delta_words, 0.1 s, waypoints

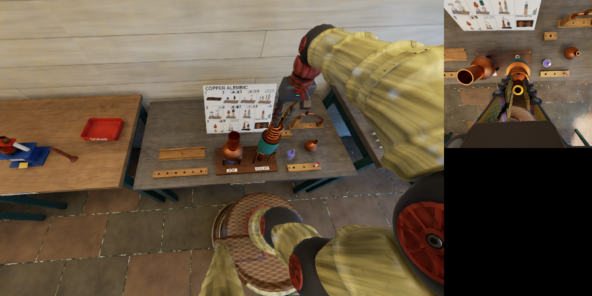R 230 489 388, 0 100 0, 100 0 7, 21. Base. Camera 872, 0 88 47, 100 0 0

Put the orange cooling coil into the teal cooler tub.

R down 5 near 1 tipaway 0 close 6 B500499500
